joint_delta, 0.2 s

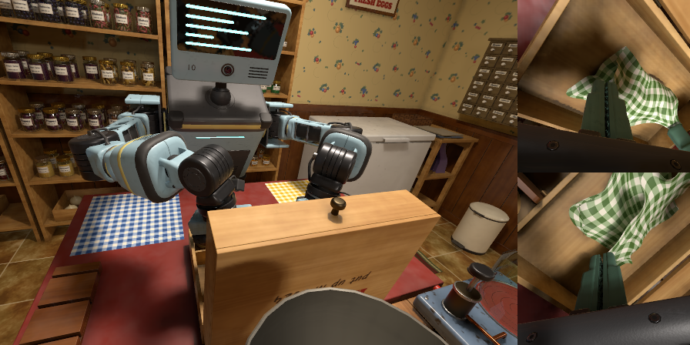R joints 127 17 -79 65 -88 86 -106, 657 -65 77, 14 26 -96, 42 86 29, 2. L joints 132 21 -89 68 -80 80 -106, 655 84 75, 15 -27 -95, 42 -85 30, 2. Torso joints 313. Base. Camera 1002 -179 468, -83 34 -45, 33 94 11

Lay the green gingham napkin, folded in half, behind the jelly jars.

R490505502512518517503503 L489506502511517516500498 B500500500
